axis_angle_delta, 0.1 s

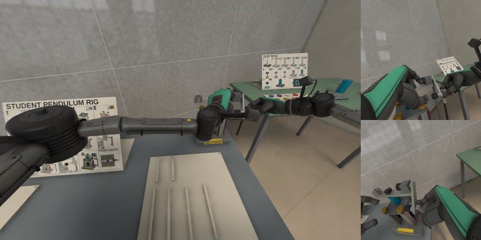R 690 -227 929, -4 85 -52, 100 5 0, 3, tips 15 34 124, 16 57 126, 6 45 63, -10 43 56, -22 42 51. L 633 -140 990, 59 -55 -59, -72 -3 -69, 18, tips 15 -24 124, 15 -70 126, 6 -44 74, -10 -40 66, -22 -39 59. Base. Head 6 21. Camera 202 9 1211, 82 10 -57, 10 -99 -3

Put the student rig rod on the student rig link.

right position: 1.4 0.2 -0.8; rotation: 0.23 0.44 -0.87 0.1; gripper: 0.0; thumb: 0.2 1.3 -0.4; index: 0.2 -1.4 -0.5; ring: 0.0 0.0 0.0; little: 0.0 0.0 0.0
left position: 0.0 0.0 0.0; gripper: 1.8; thumb: 0.0 0.0 0.0; index: 0.0 0.0 0.0; middle: 0.0 0.0 0.0; ring: 0.0 0.0 0.0; little: 0.0 0.0 0.0
